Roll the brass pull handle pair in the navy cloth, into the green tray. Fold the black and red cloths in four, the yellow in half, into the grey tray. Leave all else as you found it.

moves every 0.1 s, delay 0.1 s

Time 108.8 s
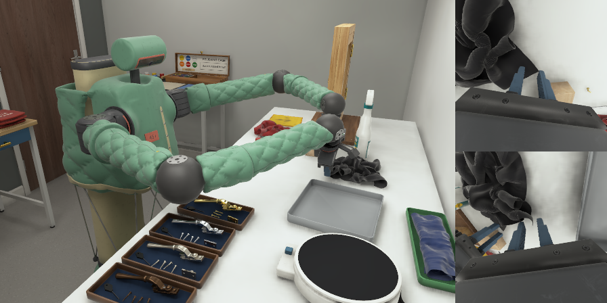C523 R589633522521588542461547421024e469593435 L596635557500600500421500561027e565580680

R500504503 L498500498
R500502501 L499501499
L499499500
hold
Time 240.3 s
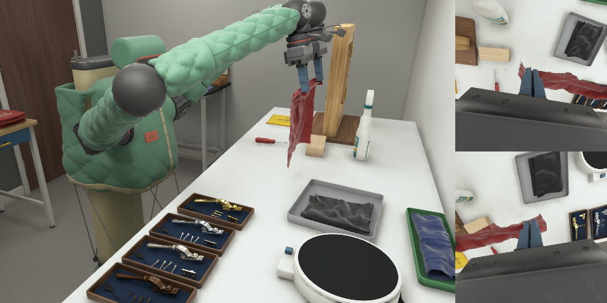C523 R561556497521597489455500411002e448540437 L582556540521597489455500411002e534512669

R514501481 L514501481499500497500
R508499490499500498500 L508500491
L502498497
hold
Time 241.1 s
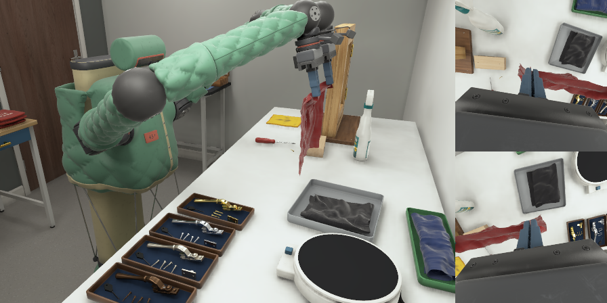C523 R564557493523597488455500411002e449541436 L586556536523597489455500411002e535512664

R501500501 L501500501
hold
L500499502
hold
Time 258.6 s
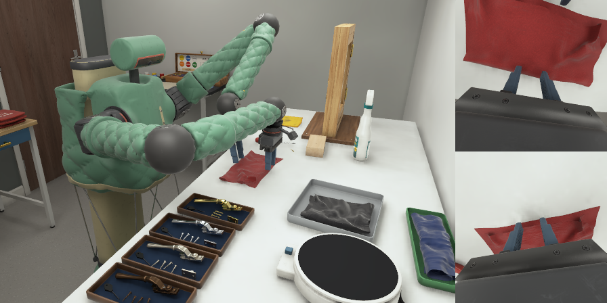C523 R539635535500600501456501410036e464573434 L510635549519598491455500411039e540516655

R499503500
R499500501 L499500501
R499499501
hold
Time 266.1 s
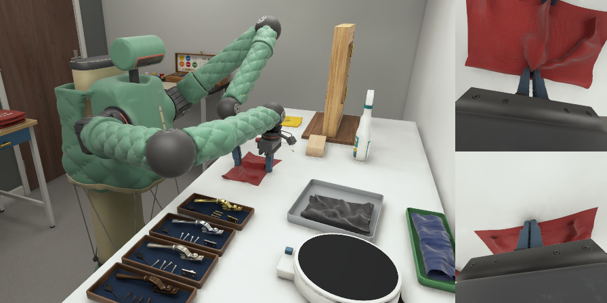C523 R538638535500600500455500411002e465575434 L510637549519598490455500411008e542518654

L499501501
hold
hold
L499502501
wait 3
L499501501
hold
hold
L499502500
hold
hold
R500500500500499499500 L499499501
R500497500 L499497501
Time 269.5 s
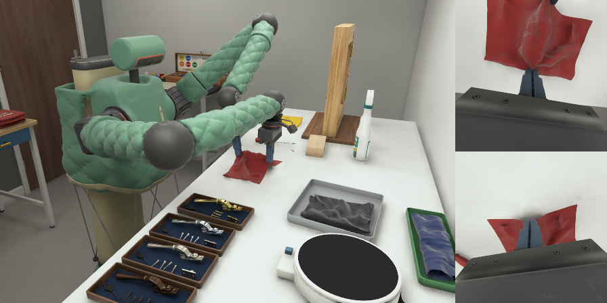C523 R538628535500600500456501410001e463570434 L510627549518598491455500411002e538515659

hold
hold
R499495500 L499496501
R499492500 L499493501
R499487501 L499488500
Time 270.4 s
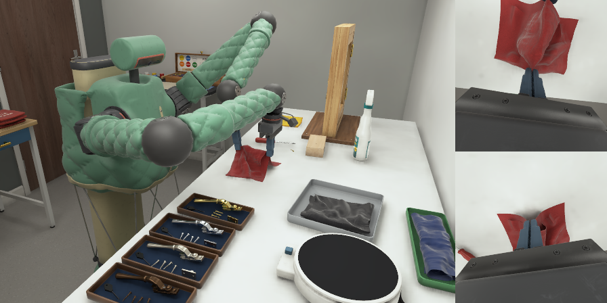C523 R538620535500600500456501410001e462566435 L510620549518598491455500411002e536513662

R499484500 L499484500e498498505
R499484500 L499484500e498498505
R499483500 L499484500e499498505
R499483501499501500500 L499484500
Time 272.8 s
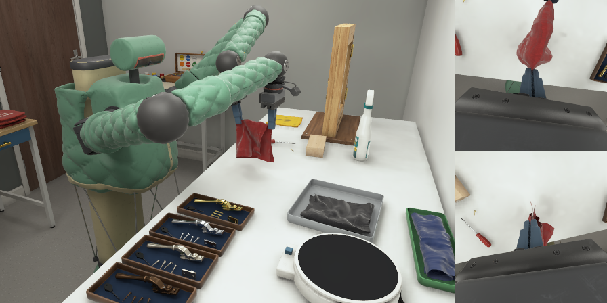C523 R538596535500600499455500411001e461555438 L510596549519598490455500411002e529508672

hold
R502497496e501501500 L502497495
R505495491e500502499 L505496490
R510493484e498503497 L510494484
R512493479 L512493480
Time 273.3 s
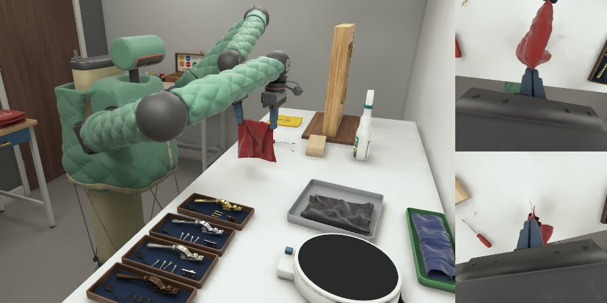C523 R541595532500600500455500411001e460554437 L513595546519598490455500411002e530508669

R514491477 L514491477
R513492477500500500500 L514492477e506502478
R513492478 L514492478e506502478
R513492478500500500500 L513492478e506503478
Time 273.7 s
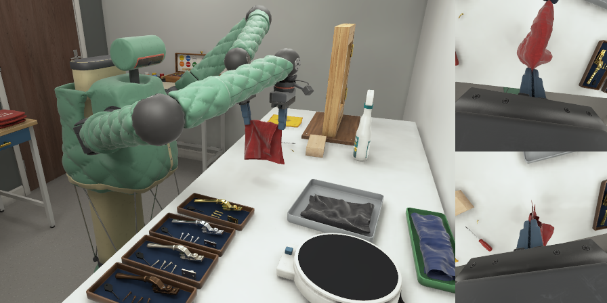C523 R547592522500600500455500411001e458555435 L519592536519598491455500411002e531507662

R513493478 L512493477e507504477
R513494476 L513494476500501500500e507505476
R513494476 L513494476
R513494476 L513494477
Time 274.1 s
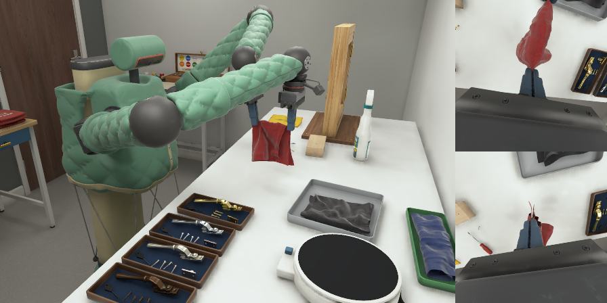C523 R553589512500600500455500411001e457556434 L525590526518598491454500411002e533508653

R512495477500501500500 L511495477
R511496478 L511496478
R511496477e501504499 L511497477e506506474
R511497477e502503500 L512497476e505506474
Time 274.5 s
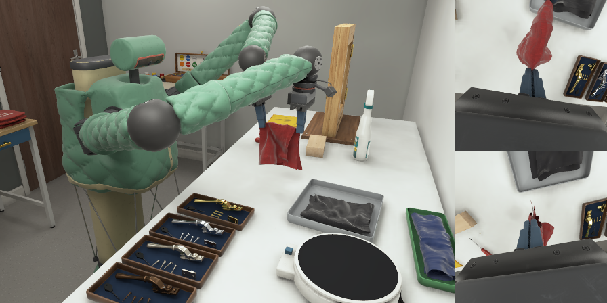C523 R558588502499600501454500411001e456557433 L530588516518598491454500411002e534509645

R511497477 L511497477e505507474
R511498476 L511498477e506509474
R510497476 L511498476e506509473
R510497476 L510498475e505509472
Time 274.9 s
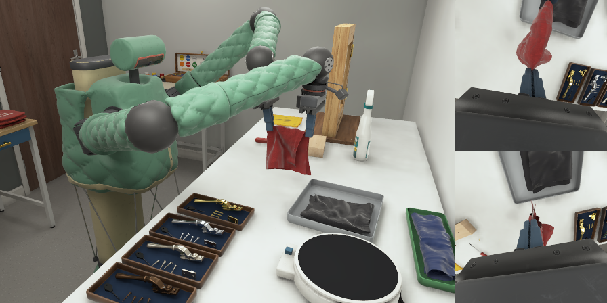C523 R564588491499600501454500411001e455558432 L536588505518598491454500411002e535510635

R510497476 L509497476e505510473
R510498476 L510498476e505511472
R509498476 L510498476e504511472
R509498476 L509498476499501500500e504511472
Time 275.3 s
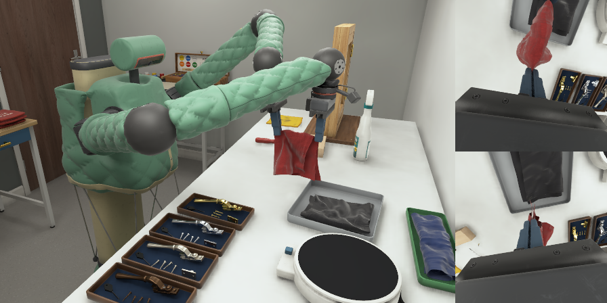C523 R568588481499600501454500411001e454559431 L540588495518598491454500411002e535512625

R509497475 L509498476e504512472
R509497475500501500500 L509497476
R508498475 L509498476
R508499475 L509498475
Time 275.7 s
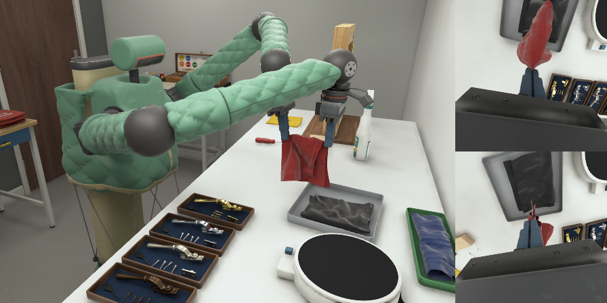C523 R572587469499600501453501411001e455560431 L544587483518598490454500411002e535515616

R508499475 L508499476
R509498476 L508498476e499513469
R508497476 L508498476
R508498476 L508498475
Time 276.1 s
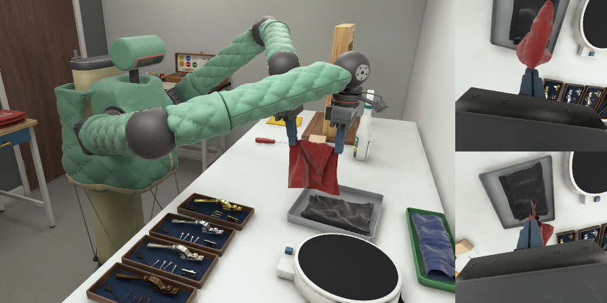C523 R575587459499600501454501411001e455561431 L548587474518598490454500411002e534518606

R508499475499501499500 L508499475
R508500475 L508500475500501499500
R507500475 L507501476e497517467
R506500475 L506501475e496518466
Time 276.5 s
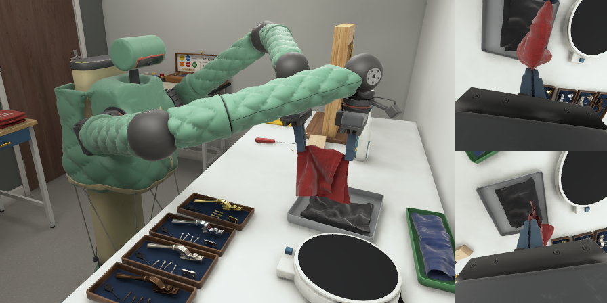C523 R579588448500600501453500412001e456562432 L551588463518598491453500412002e533522595

R506500475 L506500475e496519466
R506501476 L506501476e496522466
R505501481 L506501481e496520471
R504501486 L504501487e498518476
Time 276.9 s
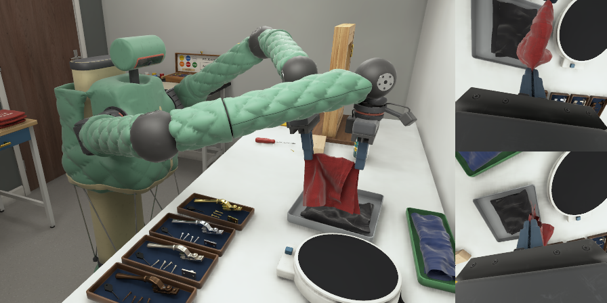C523 R581589438500600501453501412001e458563432 L554589452518598491453500412002e530527585

L502499494e500513483
Le501511488
hold
R499498501 L499498502
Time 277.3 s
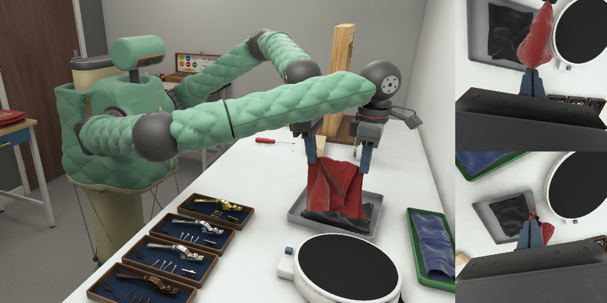C523 R582589436500600500453500412001e458563433 L554589451519598490453500412002e530528583

hold
hold
R500499502
R500498503 L501498502
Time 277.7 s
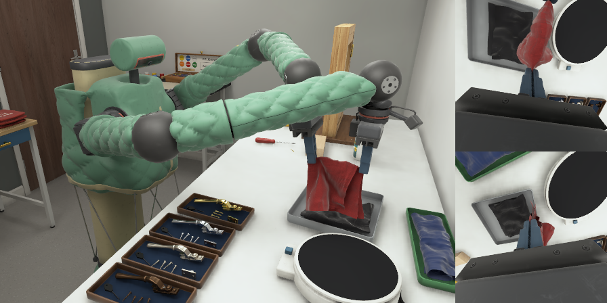C523 R582589436500600500453500412001e458563433 L554589450519598490453500412002e530528583

hold
L500498502
hold
hold
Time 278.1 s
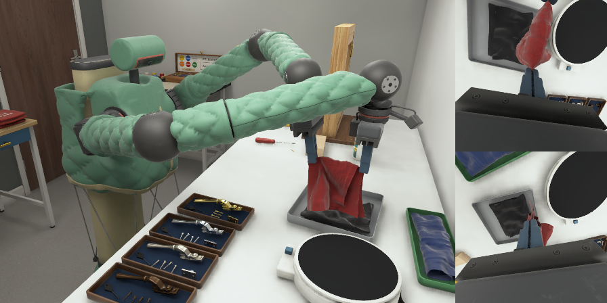C523 R582589436500600500453500412001e458563433 L555589450519598490453500412002e530528583

hold
hold
hold
hold
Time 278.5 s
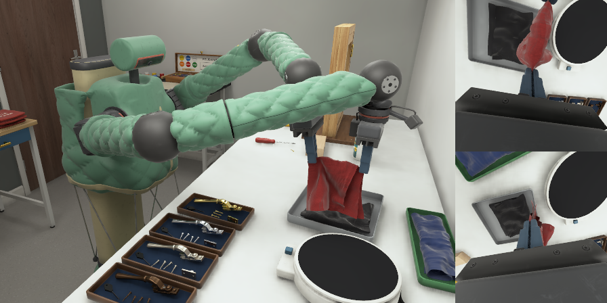C523 R582589436500600500453500412001e458563433 L555589450519598490453500412002e530528583

hold
hold
R500502502 L500502503
R501507503 L501507505
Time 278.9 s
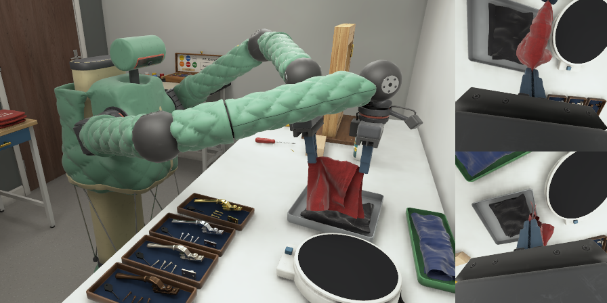C523 R582590436500600500453500412001e458563433 L555590451519598490453500412002e530528583

R503511505500501501500 L502511507500501501500
R504512508 L503512509
R505511512499500501500 L504511512499501501500e509510502
R505508513498500500500 L506508514
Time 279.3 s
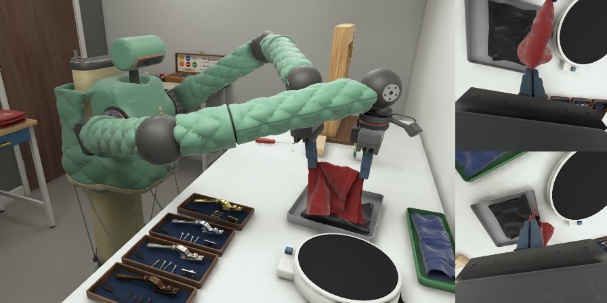C523 R584595439499600500452499412001e460565433 L556595454518598490452499412002e533529586

R506505516497500501500 L506505516498500501500
R507505517497500501500 L507505517497500501500
R509506518497500502500 L508506517496501502500
R508506517497500502500 L508506516497501502500
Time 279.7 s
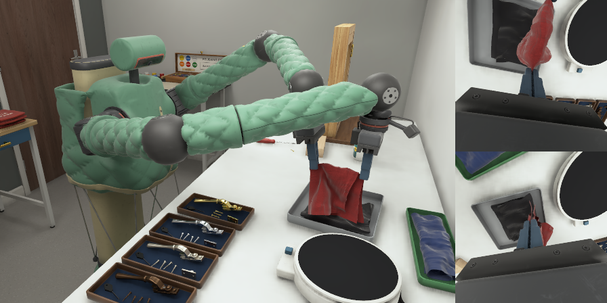C523 R587598445497600496452495412001e464566436 L559598460516598486451495413002e538530594

R507506516497500501500 L508506516497501502500
R507506516497500501500 L506506515497501502500e512510511
R506506515497500502500 L507506516497500502500
R507506516496500502500 L506506516497501502500
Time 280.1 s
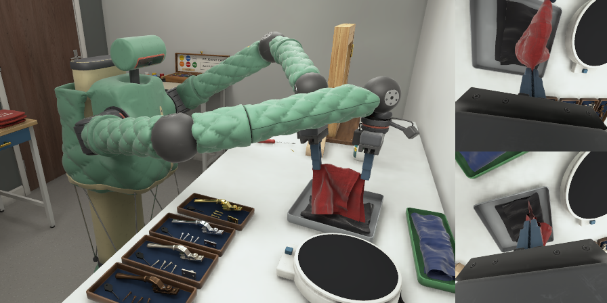C523 R591601451495600492452490413001e468566440 L563601466513597482451491413002e542531602

R507506516496500502500 L508506516496501502500
R507507516496500502500 L507507516496501502500
R507507515496500502500e517503517 L507507515496501502500
R506508515496500502500 L506508515497501502500
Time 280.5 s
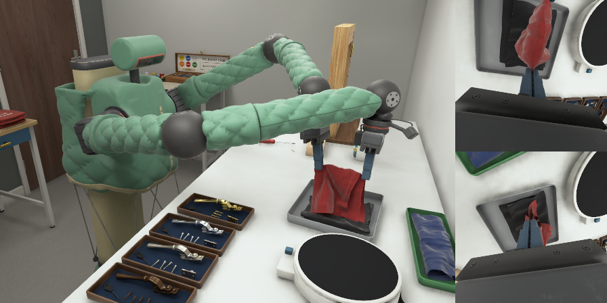C523 R594606457492599486453483413001e473565444 L566606473510597476450484415002e547534611

R506507514496500502500 L506507514497501502500
R505508514497500502500 L505508514496501502500e511514512
R505507512497500501500 L505507512496500502500e509512509
R503505509497500501500 L503505509e508513505
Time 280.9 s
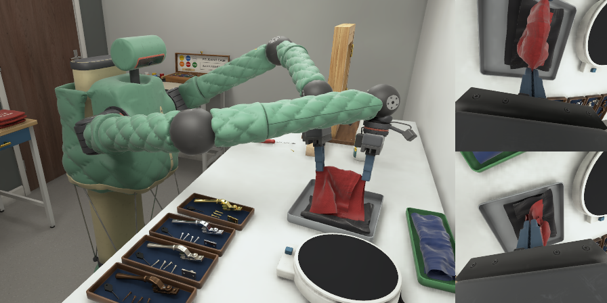C523 R596609462489598482453479414001e477566448 L569609477507596472450479416002e551536618

Le507513499
L499500502
L499498501
hold
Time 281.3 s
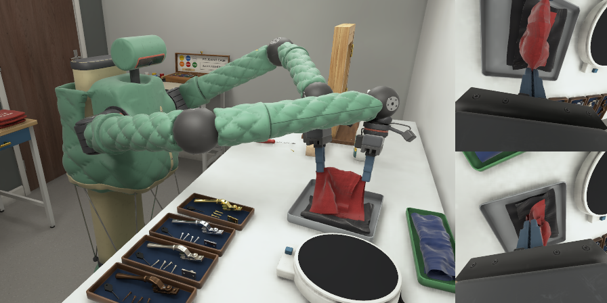C523 R597610463489597480453477415001e478566449 L569610478507595471450478416002e552538619

L500498501499501500500
hold
hold
hold
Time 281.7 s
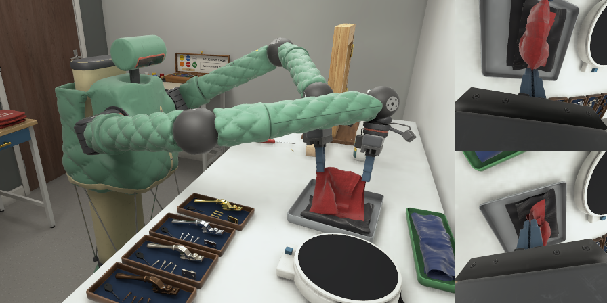C523 R597610463489597480453477414001e478566449 L569610478507595470449478417002e552538620

R500501503 L500500503
R502503506499500501500 L502502506499500501500
R504506509498500501500 L504506509497500502500
R505508511497500501500 L505508511496501502500
R505509512496500502500 L505510511496501502500e509516509
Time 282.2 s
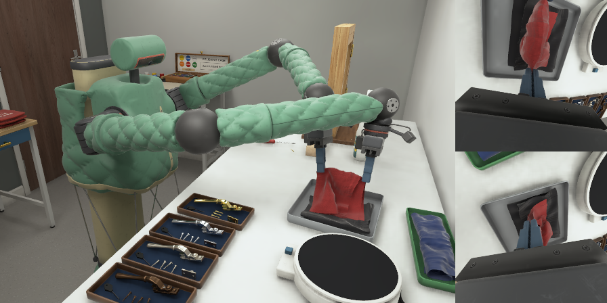C523 R598613466488597478454475415001e480567452 L571612481505594467449474418002e554541624

R504509511496500502500 L505509511497501502500
R503510511496500502500 L504509510497501501500
R503510510497500501500 L504509510496501501500
R504510511496499502500 L504510510496501502500
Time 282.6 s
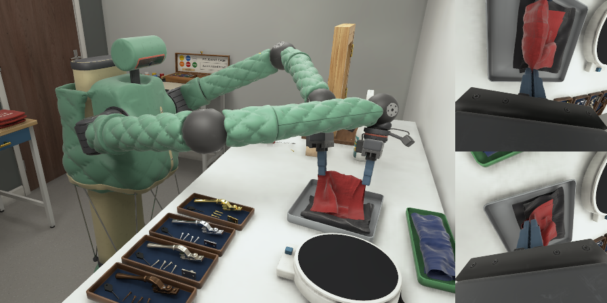C523 R600617470485595473454469416001e484568456 L573617485502593463449469420002e557544630

R504510509496500502500 L504511510496501502500
R504511509496500502500 L503511509496501502500
R503511509497500502500 L503511509496501502500
R503511509497500502500 L503511509497501502500
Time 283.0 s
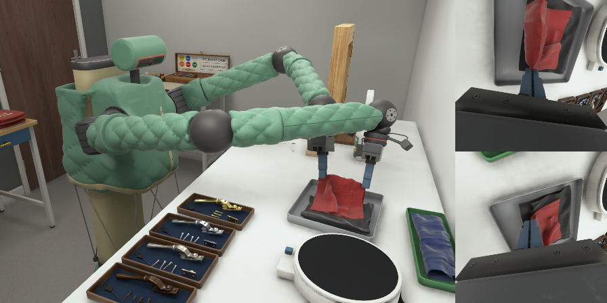C523 R602622473483593468456464418001e488570460 L574621488500591458448464422002e560550636

R502511508497500501500 L502512508497501502500e507516504
R502513508497500501500 L503512507e507517503
R502512506497500501500 L503512507498500501500e507518503
R502510505 L501511505498500501500
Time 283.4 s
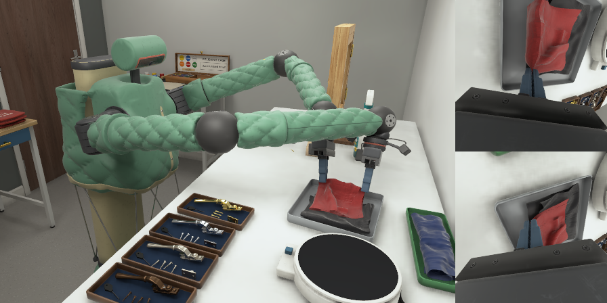C523 R604627477481591464456460420001e491572464 L576627491497589455449460424002e562554641

R501506504 L500507504
R499503502500500500500 L499503502
hold
hold
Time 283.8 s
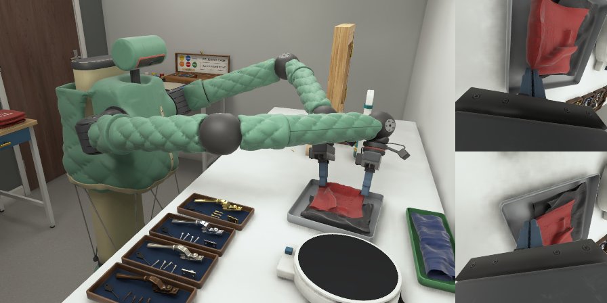C523 R604630478480591463457458420001e492573465 L577630493496588453449458425002e563556642

hold
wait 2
R498498499 L498498498
R497498499
hold
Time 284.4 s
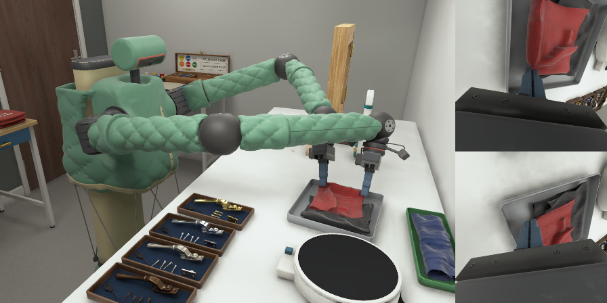C523 R604630478480591463457458420001e492573464 L577630492496588453449458425002e563556642

hold
hold
R499499500500500500510
R499500500500500500516
hold
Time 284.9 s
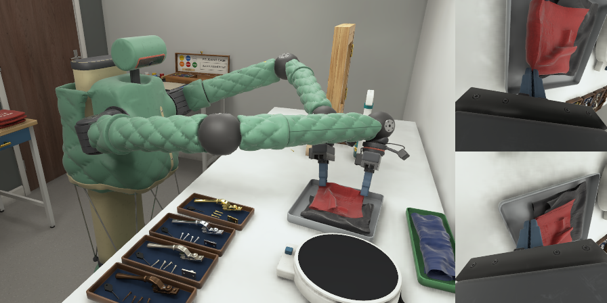C523 R604630478480591463457458420018e492573464 L577630492496588453449458425002e563556642

hold
R499498501
R499495502
R499488503
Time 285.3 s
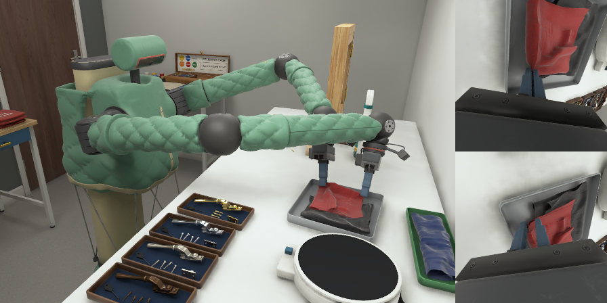C523 R604630478480591463457458420017e492573465 L577630492496588453449458425002e563556642

R499483502501500499503
R495482499503500498500
R490485494505500497500
R485489489508500496500
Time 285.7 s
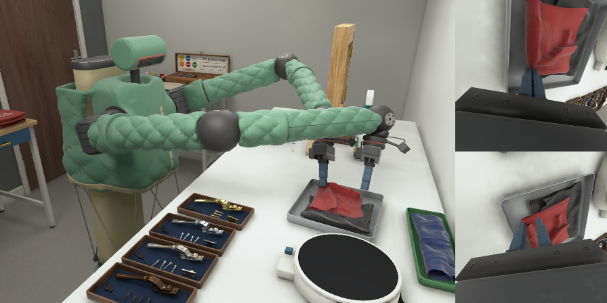C523 R603624478482593467456462419020e490570462 L577630493496588453449458425002e563556642

R482492487509500495500
R482495488509500495500
R484496489508500495500
R484499489508500496500
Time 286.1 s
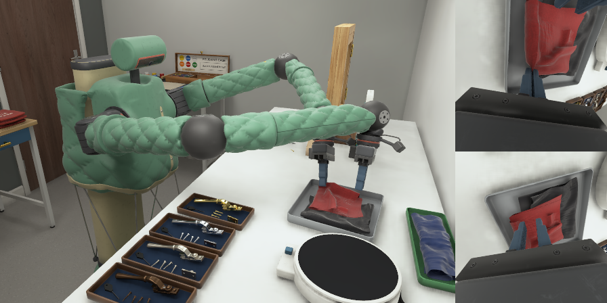C523 R596622472490597480454477414020e480571450 L577630492496588453449458425002e563556642

R483500488507500496500
R483502488507500497500
R484502488506500497500
R485504489506500497500
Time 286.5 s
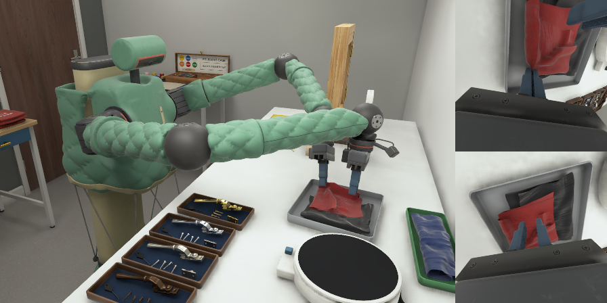C523 R590623468494599488453486413020e471574440 L577630492496588454449458425002e563556642

R486504490506500497500
R488507492506500497500
R490509493506501497500
R493510496505501497500
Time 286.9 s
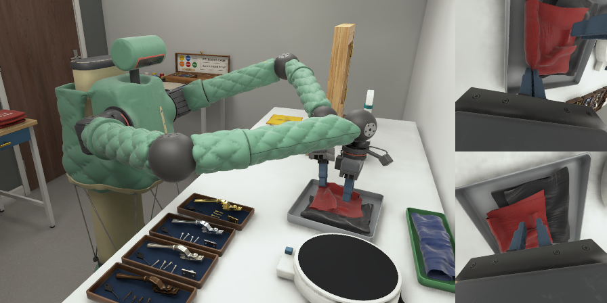C523 R585627464498600496452496412020e464578432 L577630492496588454449458425002e563556642

R495508498504500498500
R498505500
R499500500
hold
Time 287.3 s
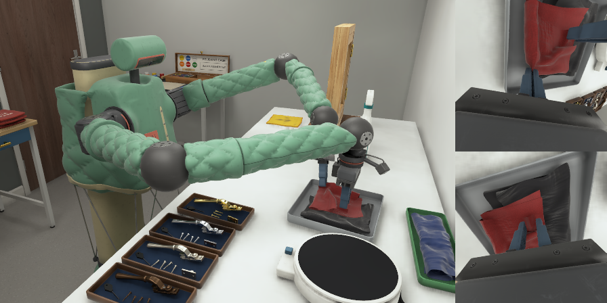C523 R584629463500600500452500412020e462581430 L577630492496589454449458425002e563556642

hold
hold
hold
R500498502e509502506
Re509501506
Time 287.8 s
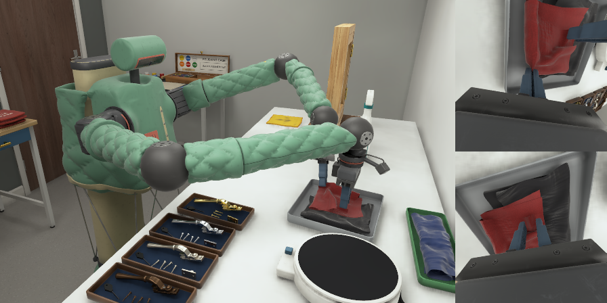C523 R584629463500600500452500412020e462580430 L576630492496589454449458425002e563556642

hold
hold
hold
R500502501
R500506501
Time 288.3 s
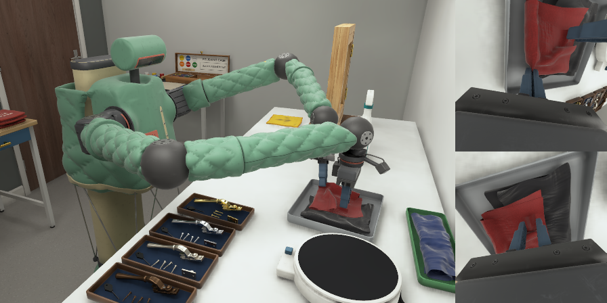C523 R585629463500600500452500412020e462580430 L577630492496588454449458425002e563556642

R500508502
R500508501
R500506501
R499504501
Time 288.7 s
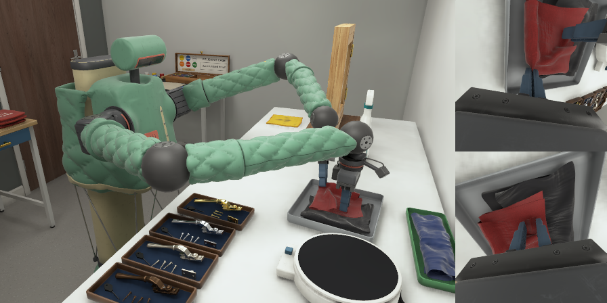C523 R585633463500600500452500412020e462582430 L577630492496588454449458425002e563556642

hold
hold
R500498501500500500479
hold
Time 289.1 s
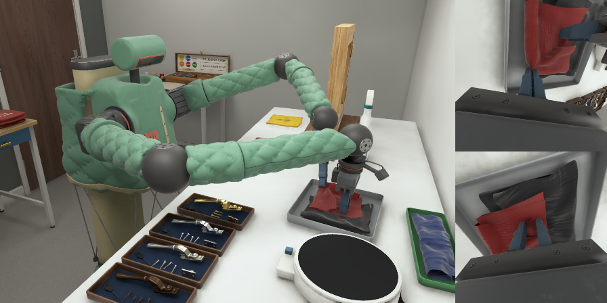C523 R585634463500600500452500412020e462582430 L576630492496588454449458425002e563556642

hold
R499499501
hold
hold
R499498501
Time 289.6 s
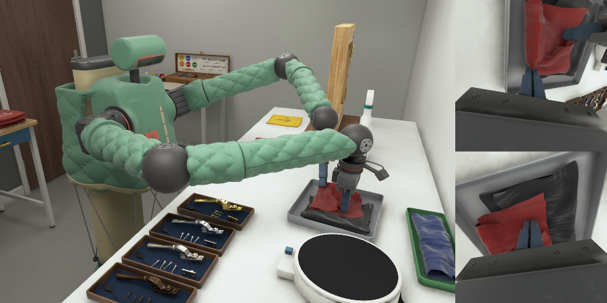C523 R585634463500600500452500412002e462582430 L577630492496588454449458425002e563556642

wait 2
R499496501
R500494501
R501492500
R503491500
R504492498
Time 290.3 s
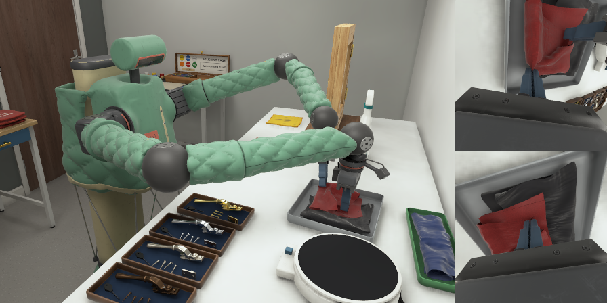C523 R585632463500600500452500412002e463581431 L577630492496588454449458425002e563556642

R506493497
R507496496
R508497496
R507499496
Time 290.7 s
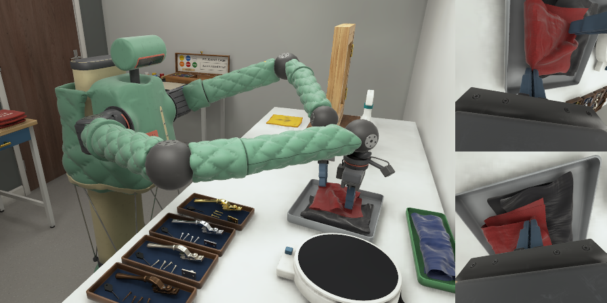C523 R589631461500600500452500412002e465581433 L577630492496588454449458425002e563556642

R507500496
R505502497
R503502498
R501501499
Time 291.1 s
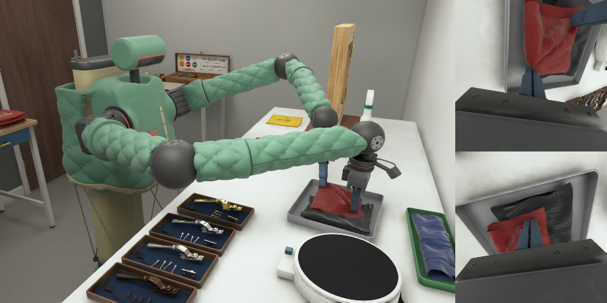C523 R591632460500600500452500412002e467581434 L577630492496588454449458425002e563556642

hold
hold
hold
L499499501500500500510
L499500501500500500518
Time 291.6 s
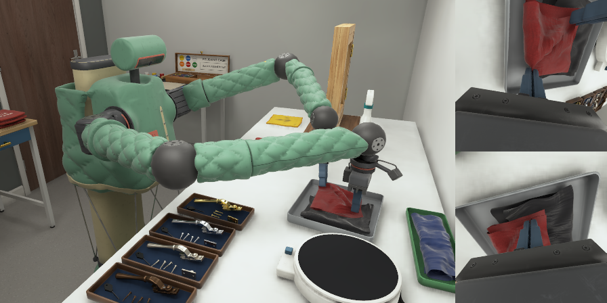C523 R591632460500600500452500412002e467582434 L576630492496588454449458425007e563556642

L499501502
L500501502
hold
L499498501
